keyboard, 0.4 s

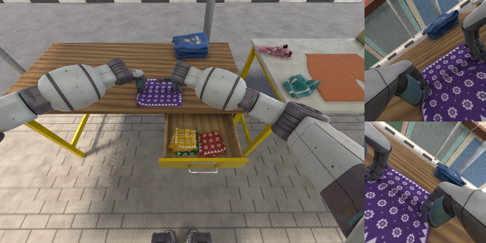R -29 590 624, -1 100 7, -3 -7 100, 0, tips 23 56 149, 30 67 153, 5 69 152. L -237 590 625, 0 100 5, -2 5 -100, 0, tips 22 -57 149, 30 -68 153, 6 -66 152. Base. Head 0 56. Camera 1408, 0 83 56, 100 0 0

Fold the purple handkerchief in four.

R> r3 k1 index 0 -1 -1 L> r3 thumb 1 -2 0 index 0 1 0 middle 0 2 0
